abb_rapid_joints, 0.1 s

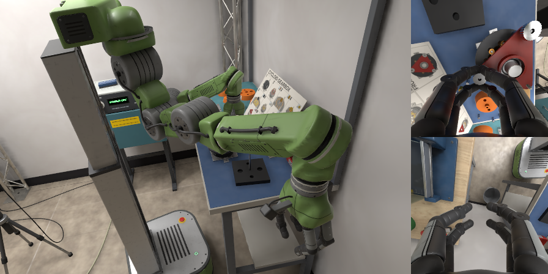R joints 71 32 66 15 121 146 -40, 262 -716 279, 0 0 -100, 0 100 0, 25, tips 18 -20 146, 18 21 146, -18 21 146, -18 -20 147. L joints -35 11 29 77 111 158 114, 456 -64 118, 0 0 -100, -85 53 0, 0, tips 19 5 147, 18 -6 147, -18 -5 146, -18 6 146. Torso joints 772. Base. Camera 9 -951 759, 27 79 -56, 92 -38 -11
T_ROB_R: MoveAbsJ [70.8,31.7,65.6,14.8,121.2,146.4,-39.6], vmax, fine, tool0;
T_ROB_R: g_MoveTo 24.6;
T_ROB_R: Set_thumb [18.4,-20.1,146.2];
T_ROB_R: Set_index [18.4,20.5,146.4];
T_ROB_R: Set_middle [-18.4,20.5,146.4];
T_ROB_R: Set_ring [-18.4,-19.8,146.6];
T_ROB_L: MoveAbsJ [-34.7,10.8,29.0,76.7,110.9,158.4,113.7], vmax, fine, tool0;
T_ROB_L: g_MoveTo 0.0;
T_ROB_L: Set_thumb [19.0,5.1,147.0];
T_ROB_L: Set_index [18.4,-5.8,146.8];
T_ROB_L: Set_middle [-18.4,-5.0,146.4];
T_ROB_L: Set_ring [-18.4,6.1,146.1];
Set_torso [771.8];
Set_base [0.0,0.0,0.0];

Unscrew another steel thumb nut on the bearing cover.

T_ROB_R: MoveAbsJ [70.8,31.7,65.5,14.8,121.2,146.4,-39.7], vmax, fine, tool0;
T_ROB_R: Set_thumb [18.4,-20.3,146.3];
T_ROB_R: Set_index [18.4,20.7,146.1];
T_ROB_R: Set_middle [-18.4,20.7,146.1];
T_ROB_R: Set_ring [-18.4,-20.0,146.1];
T_ROB_L: MoveAbsJ [-34.6,13.9,22.6,81.2,106.8,162.9,138.9], vmax, fine, tool0;
T_ROB_L: Set_thumb [18.8,-5.1,142.0];
T_ROB_L: Set_index [18.4,8.6,139.9];
T_ROB_L: Set_middle [-18.4,8.2,139.7];
T_ROB_L: Set_ring [-18.4,-6.1,140.2];
